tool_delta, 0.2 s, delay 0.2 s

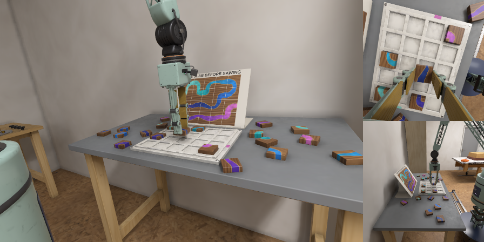R -24 204 713, 0 100 2, -42 1 -91, 50. Base. Camera 1102, -3 25 97, 99 11 0

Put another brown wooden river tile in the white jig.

R510505510499501510491
